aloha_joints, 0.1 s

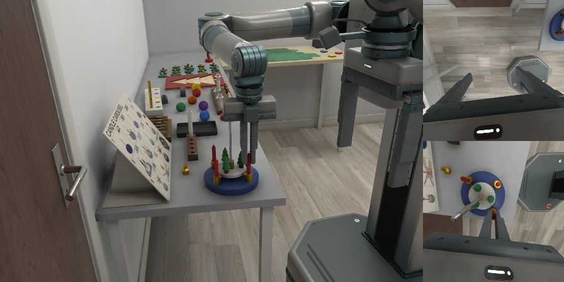R joints 89 6 -95 101 -92 86 15, 500 87 93, 0 -1 -100, -99 16 0, 10. L joints 106 80 -83 125 105 -106 48, 414 441 260, 0 0 -100, 0 -100 0, 128. Torso joints 582. Base. Camera 766 892 541, -18 -89 -42, -97 22 -4
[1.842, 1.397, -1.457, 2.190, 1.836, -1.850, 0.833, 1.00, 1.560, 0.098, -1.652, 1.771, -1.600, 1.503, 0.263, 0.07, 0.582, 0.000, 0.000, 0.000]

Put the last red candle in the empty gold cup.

[1.842, 1.396, -1.457, 2.188, 1.836, -1.850, 0.832, 1.00, 1.545, 0.096, -1.664, 1.766, -1.615, 1.494, 0.262, 0.04, 0.581, 0.000, 0.000, 0.000]
